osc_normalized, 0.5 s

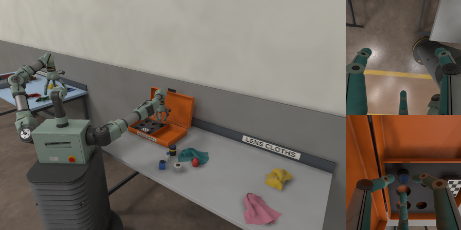R 589 -533 86, 0 0 -100, -41 91 0, 45, tips 0 -31 146, 27 15 146, -26 15 146. L 493 251 375, 0 0 -100, 0 -100 0, 142, tips 0 82 147, 71 -41 147, -71 -41 147. Base. Camera -1145 -650 966, 90 1 -43, 1 -100 1

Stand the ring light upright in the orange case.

[-0.550, -0.037, 0.246, 0.001, 0.002, -0.290, -0.05, 0.000, -0.077, 0.000, 0.061, 0.036, 0.000, -0.064, 0.036, 0.000, -0.003, -0.001, 0.002, 0.000, 0.000, 0.000, -1.00, 0.000, 0.000, 0.000, 0.000, 0.000, 0.000, 0.000, 0.000, 0.000, 0.000, 0.000, 0.000]
